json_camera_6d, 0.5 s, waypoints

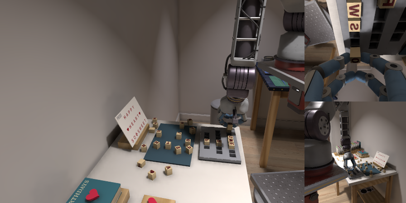R 306 74 840, 16 59 79, -97 -4 23, 13, tips 19 -14 147, 18 15 146, -18 6 143, -18 -7 143. Base. Camera 491, -6 -91 -40
{"arm": {"position": [0.306, 0.074, 0.840], "rotation": [-0.166, 0.804, -0.571, -0.972, -0.037, 0.231], "gripper": 0.013, "thumb": [0.019, -0.014, 0.147], "index": [0.018, 0.015, 0.146], "middle": [-0.018, 0.006, 0.143], "ring": [-0.018, -0.007, 0.143]}, "base": [0.000, 0.000, 0.000]}

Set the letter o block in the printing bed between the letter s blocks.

{"arm": {"position": [0.308, 0.096, 0.851], "rotation": [-0.178, 0.807, -0.563, -0.971, -0.050, 0.235], "gripper": 0.000, "thumb": [0.019, -0.005, 0.143], "index": [0.018, 0.002, 0.141], "middle": [-0.018, 0.004, 0.141], "ring": [-0.018, -0.004, 0.141]}, "base": [0.000, 0.000, 0.000]}
